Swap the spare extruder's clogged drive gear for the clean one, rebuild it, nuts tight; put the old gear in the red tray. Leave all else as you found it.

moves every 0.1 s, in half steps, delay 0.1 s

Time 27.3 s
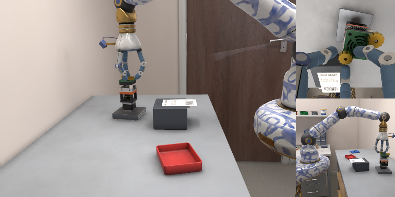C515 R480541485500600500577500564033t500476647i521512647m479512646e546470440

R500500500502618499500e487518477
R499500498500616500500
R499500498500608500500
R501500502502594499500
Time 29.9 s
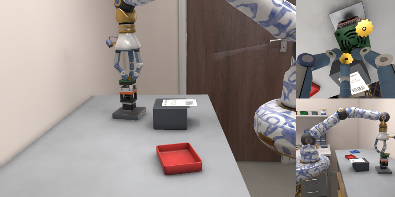C515 R480541485500600500581500558019t500483647i515510646m484508646e546470439

R500500500500382500500i488489493
R501498502498382501500
R498498501498384501500
R498500501498384501500
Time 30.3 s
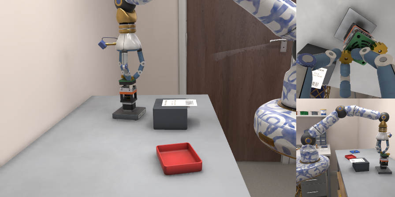C515 R481541485500600500508500600019t500483647i515510646m484508646e549467444

R498500501498382501500
R498498501498382501500
R498498501498382501500
R498500501501382502500e506494513
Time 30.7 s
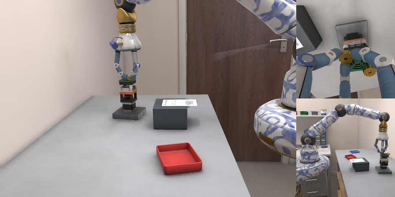C515 R481541486500600500429500570019t500483647i515510646m484508646e551465448

R498500501501382502500
R499498498498384501500
R499498498498384501500i489489493m514496493
R499500498498384501500
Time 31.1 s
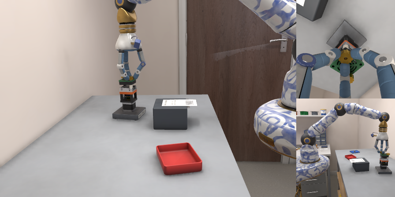C515 R480541486500600500400500491019t500483647i515509647m485507646e552464452

R499500498500382500500
R499500498498382501500
R499498498498382501500
R500498500498384501500m512495494
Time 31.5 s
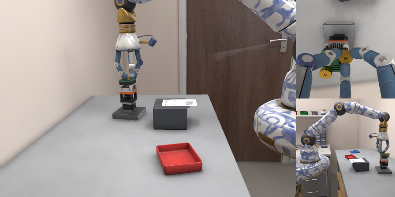C515 R480541486500600500442500418019t500483647i516509647m485508646e554463457

R502498499499384502500
R502500499499382502500
R502500499501382502500
R502498499500386500500
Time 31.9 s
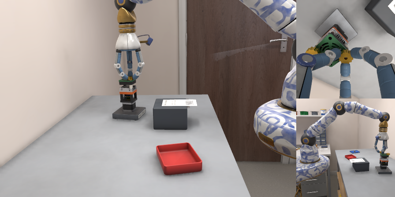C515 R480541485500600500525500403019t500483647i516509647m485508646e556463461

R502498499498394501500
R500498500498406501500
R502498499499428502500
R502500499500450500500
